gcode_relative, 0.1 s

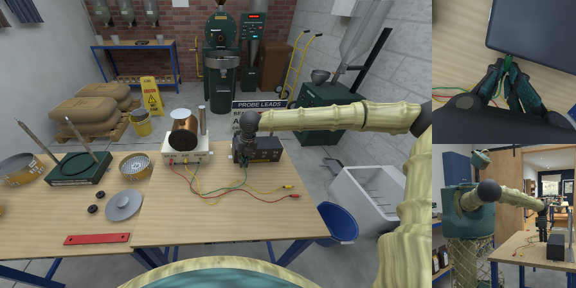R 646 -188 62, 4 0 -100, -4 -100 0, 12. Base. Camera 133 -9 635, 75 -7 -66, -10 -100 0

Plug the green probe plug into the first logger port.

G91 G1 X4.1 Y-0.4 Z-0.1 A0.0 B0.0 C0.0 S0.0
